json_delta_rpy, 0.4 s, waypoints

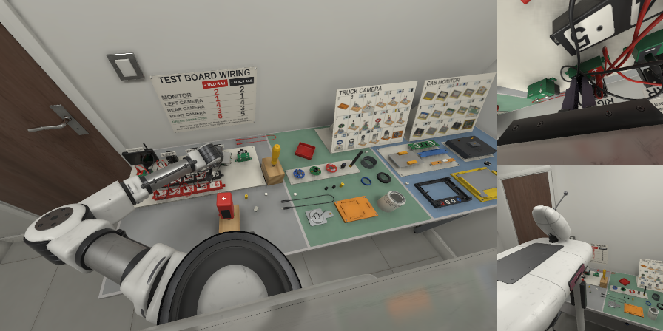R 770 5 50, 59 -17 -79, 27 96 0, 8. Base. Head -11 52. Camera 244 -15 658, 60 -12 -79, -20 -98 0

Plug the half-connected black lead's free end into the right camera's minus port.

{"arm": {"position": {"x": -0.1, "y": 0.9, "z": 0.8}, "rotation": {"roll": 0.4, "pitch": 0.3, "yaw": 0.1}, "grip": 0.17}, "base": {"forward": -0.2, "left": 0.2, "turn_left": 0.0}, "head": {"pan": 0.1, "tilt": 0.0}}
